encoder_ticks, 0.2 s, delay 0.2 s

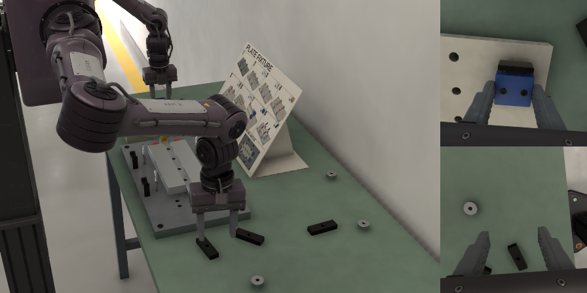R joints 97 97 -119 121 -71 -12 -149, 299 -411 167, -1 0 -100, -99 16 1, 57. L joints 83 72 -123 87 -51 0 16, 397 463 67, 0 0 -100, 100 0 0, 43. Torso joints 916. Base. Camera -27 -1352 963, 29 81 -50, 94 -33 0
3153,3151,692,3420,1237,1915,351,57,2994,2867,652,3041,1472,2043,2226,43,916,0,0,2048

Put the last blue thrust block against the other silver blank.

3152,3153,692,3421,1237,1915,350,57,3020,2891,663,3066,1435,2036,2223,34,916,0,0,2048
